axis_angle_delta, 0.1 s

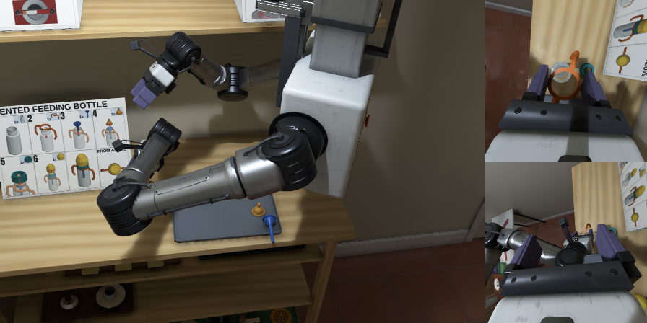R 495 27 452, 49 61 -62, 50 -78 -37, 94. L 507 85 213, 49 26 -83, 47 -88 0, 56. Base. Camera -95 1052 1253, 21 -72 -66, -95 -32 5

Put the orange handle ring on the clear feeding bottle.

right position: 0.0 0.0 0.0
left position: 0.9 0.7 -3.1; rotation: -0.39 0.92 0.03 4.6; gripper: 4.7
